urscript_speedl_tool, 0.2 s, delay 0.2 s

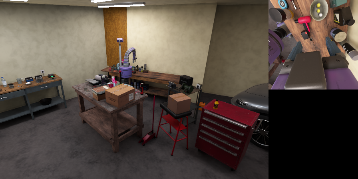R -8 1169 4640, -2 100 -1, 55 2 83, 85. Base. Camera 1391, 0 40 91, 100 0 0

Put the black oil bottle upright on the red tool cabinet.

speedl(in_tool([0.012, 0.215, 0.089, -0.01, 0.01, -0.29]), a=5)
rq_move(24)
set_base([0.000, 0.000, 0.00])
